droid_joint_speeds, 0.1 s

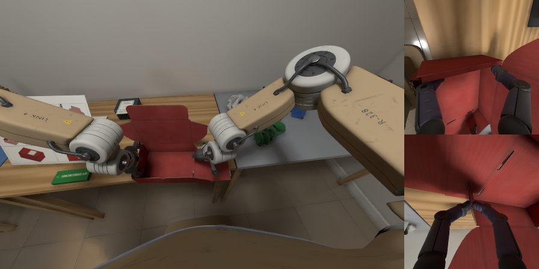R joints 97 0 -124 107 -49 -36 89, 408 -39 851, 49 21 -85, -24 96 10, 0, tips 0 -6 145, 0 8 145. L joints 101 19 -126 123 -66 -39 12, 402 211 871, 51 5 -86, 86 -3 51, 77, tips 0 47 146, 0 -47 146. Torso joints 510. Base. Head -7 51. Camera 95 -8 1374, 63 -8 -77, -12 -99 0

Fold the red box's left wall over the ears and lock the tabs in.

[0.00, 0.00, 0.00, 0.00, 0.00, 0.00, 0.00, 1.00, 0.000, 0.000, 0.000, 0.000, 0.000, 0.000, -0.02, -0.46, -0.01, -0.20, -0.43, 0.26, 0.53, 0.37, 0.000, 0.000, 0.000, 0.000, 0.000, 0.000, 0.000, 0.000, 0.000, 0.00, 0.00, 0.00]
